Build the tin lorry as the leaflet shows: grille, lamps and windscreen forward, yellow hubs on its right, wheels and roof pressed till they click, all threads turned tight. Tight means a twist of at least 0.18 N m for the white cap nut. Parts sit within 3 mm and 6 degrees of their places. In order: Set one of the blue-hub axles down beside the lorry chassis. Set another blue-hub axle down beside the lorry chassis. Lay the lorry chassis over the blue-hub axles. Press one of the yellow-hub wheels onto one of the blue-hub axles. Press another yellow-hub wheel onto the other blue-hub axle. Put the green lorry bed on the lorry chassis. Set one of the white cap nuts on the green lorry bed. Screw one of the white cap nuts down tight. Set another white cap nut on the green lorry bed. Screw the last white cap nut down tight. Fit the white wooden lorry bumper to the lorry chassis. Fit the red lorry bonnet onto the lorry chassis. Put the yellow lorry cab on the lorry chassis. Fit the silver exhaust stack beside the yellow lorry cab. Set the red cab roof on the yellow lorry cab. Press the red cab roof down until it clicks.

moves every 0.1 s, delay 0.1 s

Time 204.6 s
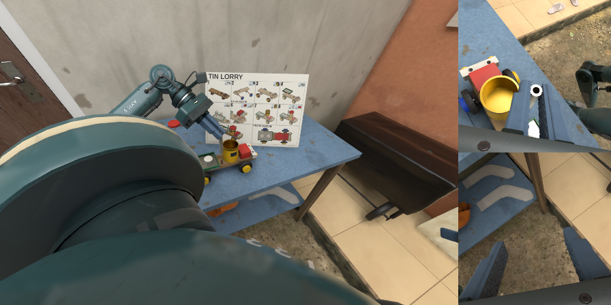C544 R625585279506576564600500491062e617539169 L496571344571563469459500409011e408569315 E550544

L500516500
L500509500
hold
L500500499
hold
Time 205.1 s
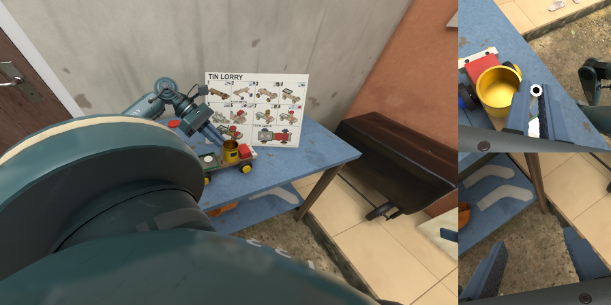C544 R625585279506576564600500491062e617539169 L496578344570564469459500409011e407570312 E550544

L500500500
L500502500
L500504500501500500500
L500505500
L500506500
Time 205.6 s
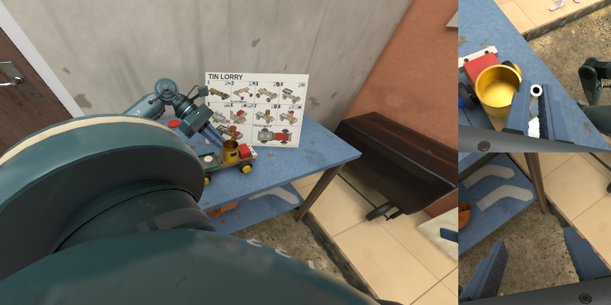C544 R625585279506576564600500491062e617539169 L496579344570564469459500409011e407571312 E550544

L499506500
L499505500
L500505500
L500505500
L500505500
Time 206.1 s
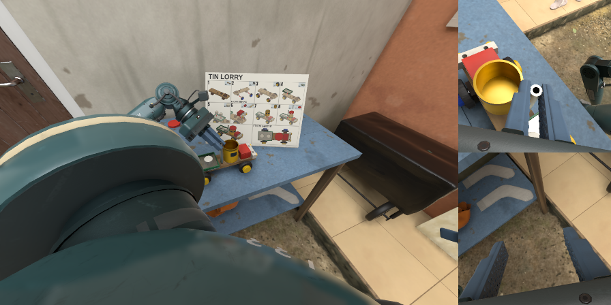C544 R625585279506576564600500491062e617539169 L496582344570564469459501409011e407572311 E550544

L500506500
L500506500
L500505500
L500500500
hold
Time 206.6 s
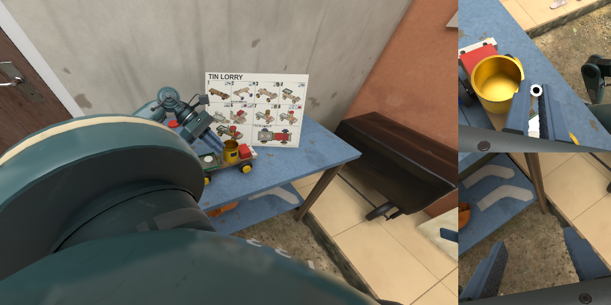C544 R625585279506576564600500491062e617539169 L496584344571564469459501409011e407572310 E550544

hold
hold
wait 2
L500500500500500500510
hold
hold
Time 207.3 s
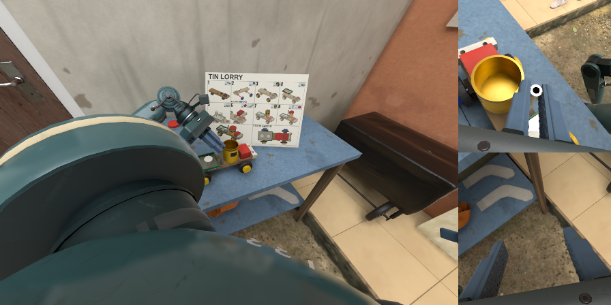C544 R625585279506576564600500491062e617539169 L496584344570564469459501409012e407572310 E550544

hold
L499499500
L493493503
L486486506500500500540
L480482511500498501540
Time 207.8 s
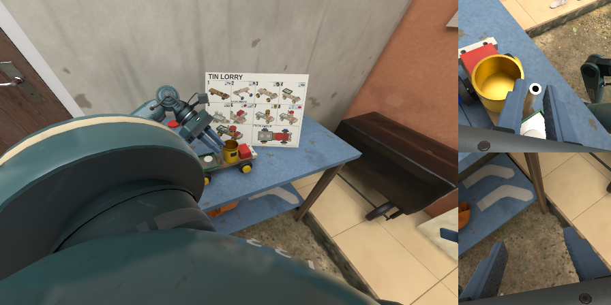C544 R625585279506576564600500491062e617539169 L495583344570564469459501409021e407572310 E550544

L475483517499494501540
L470494529498485503540
L465506541497475505537
L461513549497468506500e494499487
L459516552497466507500e494497489
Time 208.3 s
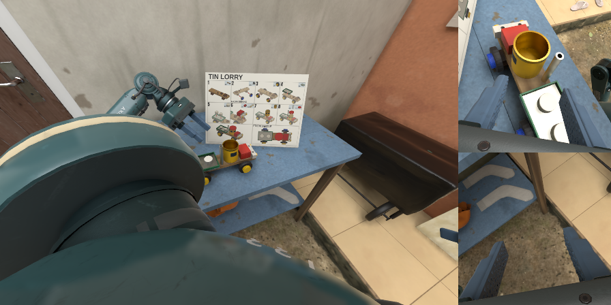C544 R625585279506576564600500491062e617539169 L480578358573567484481497402062e405572307 E550544

L458517553497465507500e495496493
L457517553497465507500
L456517552497465507500
L456517552497465508500e504501508
L455517551497465508500e506501513
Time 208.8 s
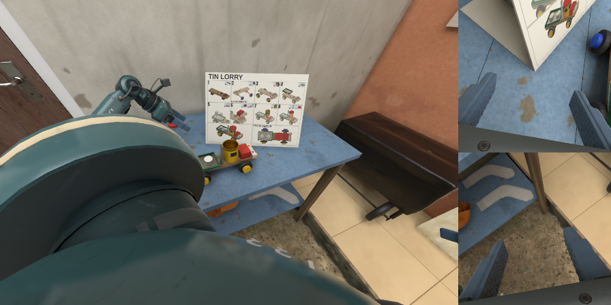C544 R625585279506576564600500491062e617539169 L457587386561575525546492411081e403570304 E550544

L455516551497465507500
L456516549498466507500
L458515546498468507500
L466511536498474506500
L477507525499482504500
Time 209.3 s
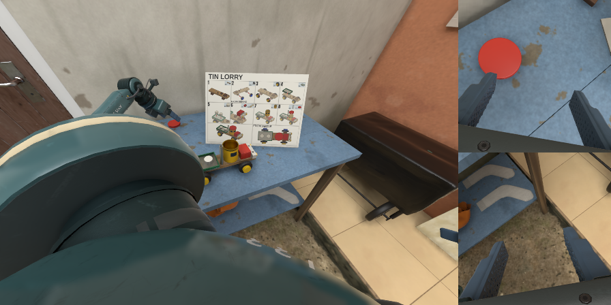C544 R625585279506576564600500491062e617539169 L432596413526584548590497458081e406566314 E550544

L488503513500490503500
hold
hold
hold
hold
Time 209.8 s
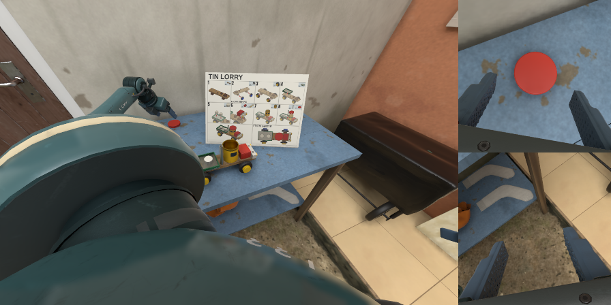C544 R625585279506576564600500491062e617539169 L426597420513585551597500474081e407563318 E550544

L501501500
hold
L501501500
hold
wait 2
L501507505
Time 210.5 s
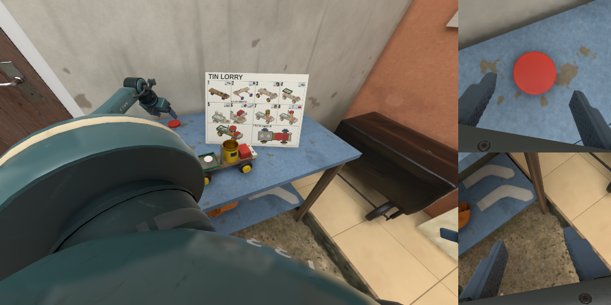C544 R625585279506576564600500491062e617539169 L426598420513585551597500474081e407563318 E550544

L503514509
L505518512500500499500
L505520512
L503519511
L502517509
